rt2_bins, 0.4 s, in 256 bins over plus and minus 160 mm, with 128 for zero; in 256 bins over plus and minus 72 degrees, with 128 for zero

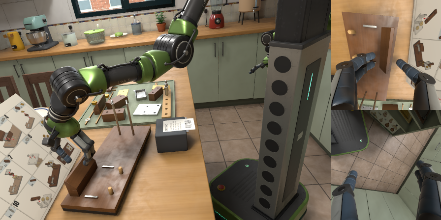R 150 -223 856, 42 -2 -91, 91 -4 42, 126, tips 0 -75 146, 12 74 147, -12 74 147. L 96 853 970, -4 -5 -100, 76 65 -7, 47, tips 0 32 146, 12 -31 147, -12 -32 147. Base. Camera -510 947 1386, 72 -51 -47, -62 -77 -11

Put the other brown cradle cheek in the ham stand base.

0 128 128 128 128 128 128 0 128 128 128 128 128 128 128 128 128 205 102 136 130 127 133 160 128 128 128 128 128 128 128 129 128 128 128 128
